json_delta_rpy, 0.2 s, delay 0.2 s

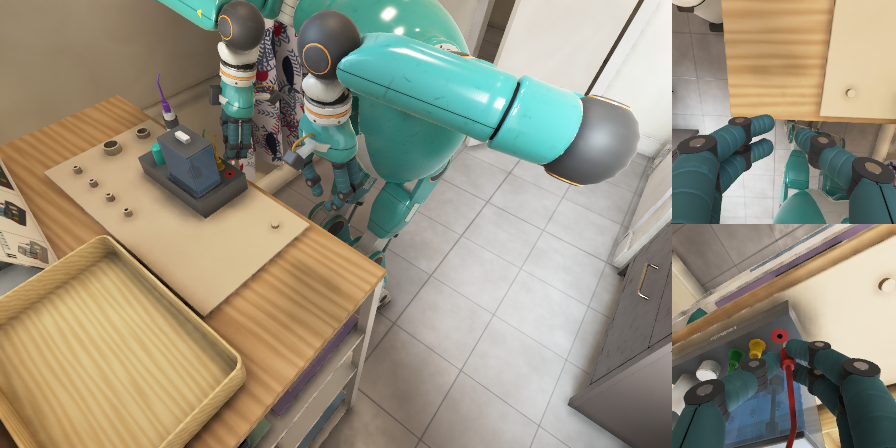R 415 9 957, 24 -5 -97, 19 98 0, 3, tips 0 -10 145, 12 9 146, -12 9 147. L 374 263 1015, -1 0 -100, 22 -98 0, 17, tips 0 18 146, 12 -16 147, -12 -16 146. Base. Camera 646 604 1451, -43 -49 -76, -78 62 4

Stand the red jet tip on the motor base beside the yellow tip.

{"right": {"position": {"x": 4.2, "y": -5.1, "z": -11.4}, "rotation": {"roll": 0.9, "pitch": 0.8, "yaw": -0.5}, "grip": 0.00}, "left": {"grip": 0.14}}
